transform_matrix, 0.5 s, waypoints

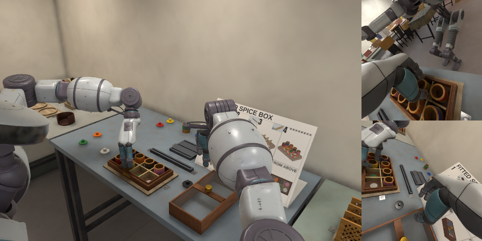R 773 110 944, 0 0 -100, 45 89 1, 52, tips 21 22 154, 34 94 155, 9 94 155. L 566 352 860, 1 -1 -100, 46 89 -1, 34, tips 21 -30 153, 30 -84 155, 6 -85 154. Base. Camera 238 -608 1511, 47 77 -43, 86 -51 1
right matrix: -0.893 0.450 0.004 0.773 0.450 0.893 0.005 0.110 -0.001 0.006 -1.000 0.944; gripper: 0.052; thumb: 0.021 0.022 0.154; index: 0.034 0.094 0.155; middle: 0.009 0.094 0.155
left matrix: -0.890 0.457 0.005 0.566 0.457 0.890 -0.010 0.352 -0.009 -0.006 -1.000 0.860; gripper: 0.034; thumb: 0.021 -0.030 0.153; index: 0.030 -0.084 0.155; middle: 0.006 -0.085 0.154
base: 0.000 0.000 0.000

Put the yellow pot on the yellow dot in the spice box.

right thumb: 0.022 0.022 0.154
left matrix: -0.896 0.445 0.006 0.566 0.445 0.896 -0.010 0.352 -0.010 -0.006 -1.000 0.859; gripper: 0.040; thumb: 0.021 -0.027 0.153; index: 0.030 -0.088 0.155; middle: 0.006 -0.089 0.155
